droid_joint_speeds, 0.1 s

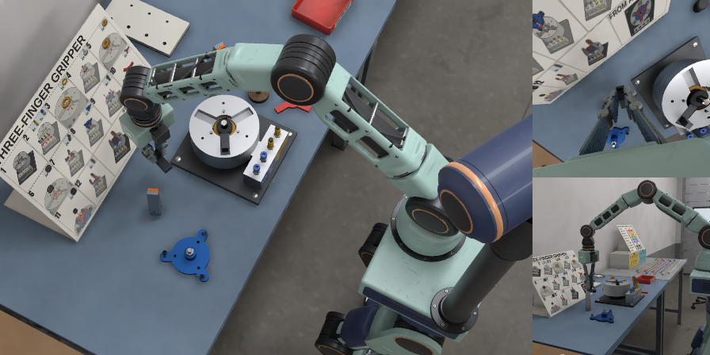R joints 3 50 17 79 -17 54 37, 619 75 109, 0 0 -100, -33 -94 0, 13. Torso joints 409. Base. Camera 49 682 1849, 17 -35 -92, -89 -47 1

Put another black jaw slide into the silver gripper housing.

[0.42, -0.30, 0.15, 0.18, 0.02, 0.23, -0.75, 1.00, 0.000, 0.000, 0.000, 0.00]
